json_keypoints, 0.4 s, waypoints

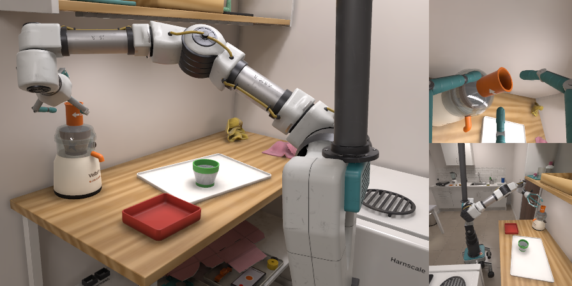R 803 -130 291, 53 -74 -41, -59 -67 45, 74, tips 0 -43 199, 38 21 199, -38 22 199. Base. Camera -51 649 533, 42 -86 -30, -89 -46 6
{"arm": {"points": [739.9, -40.6, 340.1, 830.9, -98.6, 269.9, 775.7, -161.1, 312.2], "thumb": [0.0, -42.9, 199.5], "index": [37.6, 21.2, 199.5], "middle": [-37.6, 21.9, 199.5]}, "base": [0.0, 0.0, 0.000]}

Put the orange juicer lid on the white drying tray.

{"arm": {"points": [766.0, -84.7, 329.9, 857.2, -142.6, 259.6, 801.5, -205.5, 302.2], "thumb": [0.0, -43.1, 199.5], "index": [37.9, 21.3, 199.5], "middle": [-38.0, 22.0, 199.5]}, "base": [-0.1, 0.1, 0.000]}
